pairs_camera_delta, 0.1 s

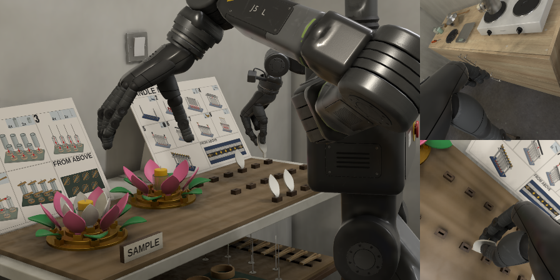R 137 0 1934, 23 97 1, -74 17 65, 0, tips 15 39 124, 24 52 126, 6 52 125, -10 42 56, -22 42 51. L -90 -5 1021, 2 98 19, 99 -5 16, 96, tips 15 12 123, 21 -106 124, 4 -106 125, -13 -107 122, -28 -104 102. Base. Camera 504, -3 -98 -19

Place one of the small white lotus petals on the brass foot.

R: position x=-19 y=-22 z=-15 rotation rx=-0.1 ry=-3.5 rz=-0.6 thumb thumb_x=+1 thumb_y=+11 thumb_z=-4 index index_x=-1 index_y=-5 index_z=-2 middle middle_x=+0 middle_y=-4 middle_z=-2 ring ring_x=+0 ring_y=+0 ring_z=+0 little little_x=+0 little_y=+0 little_z=+0 | L: position x=+0 y=+0 z=+0 | base forward=+0 left=+0 turn_left=+0.0
